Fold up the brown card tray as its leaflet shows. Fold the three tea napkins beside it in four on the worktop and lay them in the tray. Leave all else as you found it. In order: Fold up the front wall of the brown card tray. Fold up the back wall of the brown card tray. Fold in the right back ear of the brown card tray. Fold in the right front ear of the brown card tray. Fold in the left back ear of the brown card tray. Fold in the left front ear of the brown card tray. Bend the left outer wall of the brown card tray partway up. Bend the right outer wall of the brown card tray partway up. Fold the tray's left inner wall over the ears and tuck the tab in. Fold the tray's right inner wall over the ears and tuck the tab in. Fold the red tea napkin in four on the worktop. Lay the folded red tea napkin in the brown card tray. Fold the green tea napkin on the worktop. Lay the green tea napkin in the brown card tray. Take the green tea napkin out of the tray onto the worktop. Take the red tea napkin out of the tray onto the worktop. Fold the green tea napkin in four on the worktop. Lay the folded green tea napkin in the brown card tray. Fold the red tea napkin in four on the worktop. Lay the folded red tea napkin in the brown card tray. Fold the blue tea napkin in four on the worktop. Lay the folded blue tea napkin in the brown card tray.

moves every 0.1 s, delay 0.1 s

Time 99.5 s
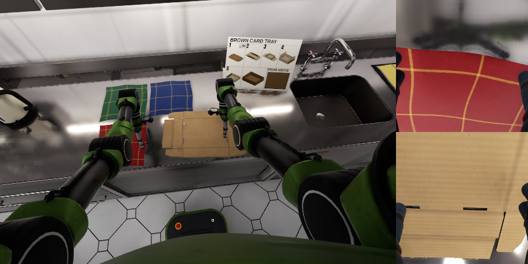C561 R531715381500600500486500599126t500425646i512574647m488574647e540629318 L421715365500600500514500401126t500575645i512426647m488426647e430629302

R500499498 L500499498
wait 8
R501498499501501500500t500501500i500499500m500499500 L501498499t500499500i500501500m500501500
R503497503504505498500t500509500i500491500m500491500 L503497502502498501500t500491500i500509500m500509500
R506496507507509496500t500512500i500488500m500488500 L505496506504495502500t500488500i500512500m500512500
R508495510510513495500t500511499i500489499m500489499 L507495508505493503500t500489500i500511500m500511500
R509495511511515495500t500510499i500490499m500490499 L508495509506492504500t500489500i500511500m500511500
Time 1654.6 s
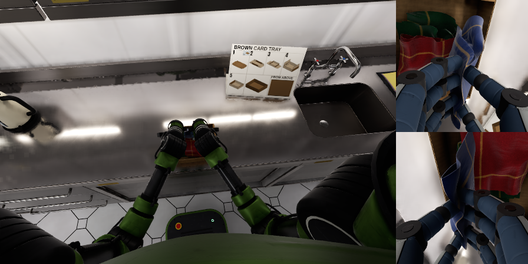C562 R494690354479590537508540408000t500491646i512504648m488505648e554654245 L478689353508591540486462591000t500509647i512492649m488493648e442654236

R500477517494500502500 L500477517494501502500
R500478518494500502500 L500477518494500502500
R500479519494501502500 L500478519495500502500
R500481520495501502500 L500478520495500502500
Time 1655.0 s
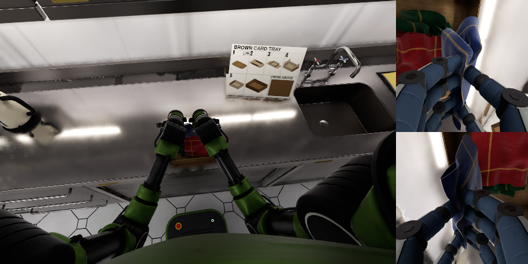C562 R494683360477592532507534406000t500491646i512504648m488505648e550654252 L478682358506594534488467594000t500509647i512492649m488493648e445654244

R500482521496501504500 L501479520496500504500
R501483522497500505500 L501479521497500506500
R502484522497500507500 L502480522497500507500
R504485523498501508500 L503481522498501507500
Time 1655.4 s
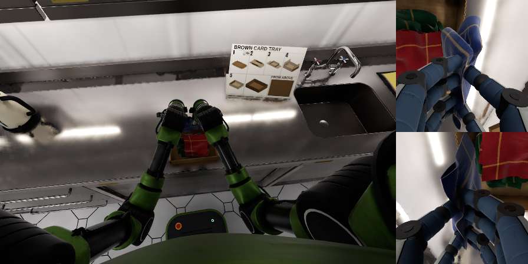C562 R494678366474593527505529405000t500491646i512504648m488505648e546654259 L478676365503596529489471595000t500509647i512492649m488493648e449652254

R504487523498501508500 L504482522498501507500
R505489523498501507500 L504484522498501507500
R504491521498501507500 L504488520498500507500
R504494519498501507500 L504491519498500507500
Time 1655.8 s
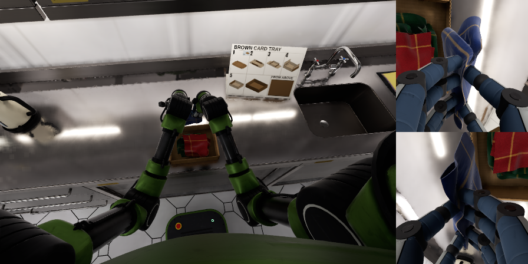C562 R495674373467591525502527404000t500491646i512504648m488505648e544653265 L479671372496596527492473596000t500509647i512492649m488493648e453649263

R504497517499501507500 L504494516499500507500
R504499515500501507500 L505496515500501507500
R504501513500501506500 L505499513500501506500
R504502512500501506500 L504500512500501506500
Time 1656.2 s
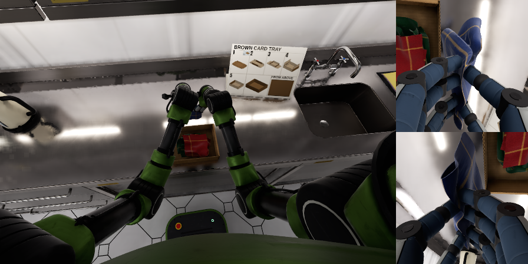C562 R496672379460589524499525403000t500491646i512504648m488505648e544652270 L480668377489596525494474596000t500509647i512492649m488493648e456646270

R504504511500501506500 L504501511500501506500
R504505510501501506500 L504502511500501506500
R503506509501501505500 L504503510501501506500
R503507508501501505500 L504504509501501505500
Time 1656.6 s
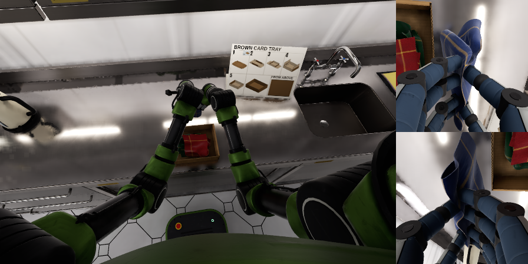C562 R497674383455586524497525403000t500491646i512504648m488505648e544652272 L482669382483595525497474596000t500509647i512492649m488493648e459644274

R503507508500501505500 L504504508501501505500
R503508506500501505500 L504504507500501505500
R502505504 L502503505
L501502502
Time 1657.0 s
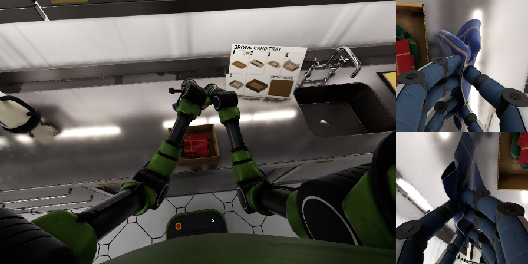C562 R498676386450583525495525403000t500492646i512504648m488505648e545651273 L483670385477594526499473596000t500509647i512492649m488493648e460642276

R500501500
hold
hold
hold
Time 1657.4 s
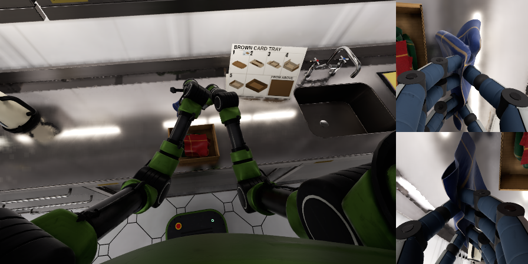C561 R503676391449582525494525403000t500492646i512504648m488505648e550651277 L488671389476594526500474596000t500509647i512492649m488493648e466641281

R500499499
hold
hold
L498499499
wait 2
R500503498 L499503498
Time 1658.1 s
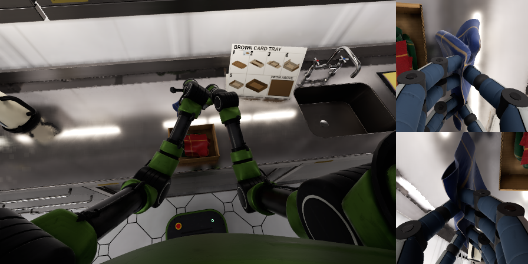C562 R498677387449582525494525403000t500492646i512504648m488505648e545651273 L483671386476594526500473596000t500509647i512492649m488493648e461642277

R500507498500500499500 L499507498500500499500
R500511499 L499511498
R499512499 L499513499
R499512499500500499500 L499513499500500499500
